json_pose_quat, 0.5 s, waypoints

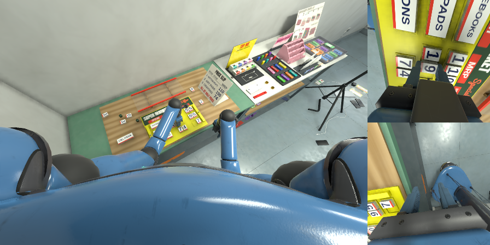R 410 -215 889, 0 0 -100, -86 -51 0, 47. L 494 63 860, 0 0 -100, 87 50 0, 39. Base. Camera 93 2 1667, 44 1 -90, 3 -100 0
{"right": {"position": [0.410, -0.215, 0.889], "rotation": [0.001, -0.869, 0.495, -0.001], "gripper": 0.047}, "left": {"position": [0.494, 0.063, 0.860], "rotation": [0.001, -0.499, -0.866, 0.001], "gripper": 0.039}, "base": [0.000, 0.000, 0.000]}

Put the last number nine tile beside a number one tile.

{"left": {"position": [0.494, 0.063, 0.853], "rotation": [0.000, -0.500, -0.866, 0.000], "gripper": 0.030}}
